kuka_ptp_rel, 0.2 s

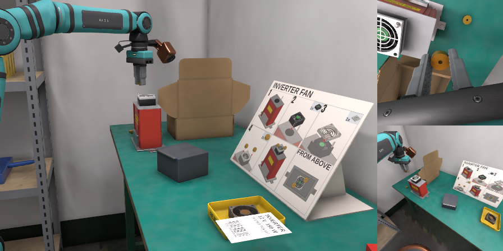R joints -7 8 83 1 89 7, 740 83 231, 0 1 -100, 0 100 1, 24. Camera -136 -1016 411, 70 67 -25, 69 -72 0

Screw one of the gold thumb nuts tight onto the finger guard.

PTP_REL {A1 3.06, A2 -1.01, A3 -0.93, A4 -0.48, A5 2.12, A6 4.96}
GRIP(13.6)
